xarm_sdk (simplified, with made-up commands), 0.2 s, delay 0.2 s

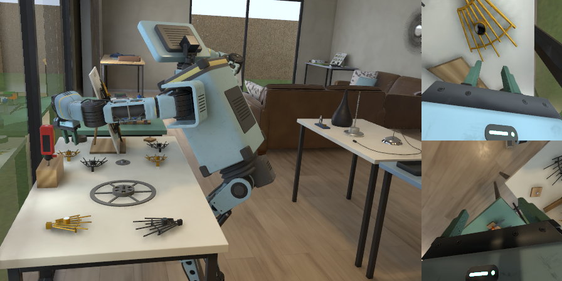R 321 -392 256, 0 0 -100, 0 100 0, 110. L 640 195 57, -2 -25 -97, 100 -9 0, 45. Base. Camera -520 1710 598, 29 -92 -27, -95 -31 5
right.set_servo_cartesian([321.4, -392.3, 256.5, -180.0, 0.0, 180.0])
right.set_gripper_position(850)
left.set_servo_cartesian([640.5, 195.0, 56.8, 179.9, 14.6, 85.1])
left.set_gripper_position(345)
base.move(0.0, 0.0, 0.0)

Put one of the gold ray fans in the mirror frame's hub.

right.set_servo_cartesian([321.5, -392.4, 256.4, -180.0, 0.0, 180.0])
left.set_servo_cartesian([632.0, 213.7, 58.6, 179.8, 11.2, 91.4])
base.move(-0.2, 0.1, 0.0)
